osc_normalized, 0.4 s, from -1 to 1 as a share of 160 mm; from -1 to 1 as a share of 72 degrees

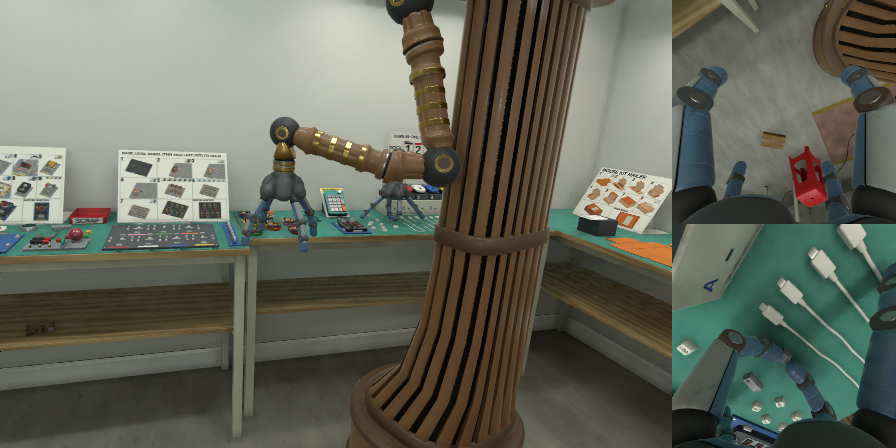R 573 -296 788, -1 0 -100, -91 41 1, 12, tips 0 -15 163, 146 0 158, 0 17 163, -146 0 157. L 199 538 915, 0 0 -100, 0 -100 0, 195, tips 0 110 179, 110 0 179, 0 -110 179, -110 0 179. Base. Camera -855 1211 1276, 75 -62 -25, -62 -78 7

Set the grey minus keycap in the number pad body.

[0.000, 0.000, 0.000, 0.000, 0.000, 0.000, 1.00, 0.000, 0.009, -0.008, -0.007, 0.000, 0.004, 0.000, -0.016, -0.013, 0.009, 0.000, 0.008, 0.000, 0.000, 0.000, 0.000, 0.000, 0.000, -1.00, 0.000, 0.000, 0.000, 0.000, 0.000, 0.000, 0.000, 0.000, 0.000, 0.000, 0.000, 0.000, 0.000, 0.000, 0.000]
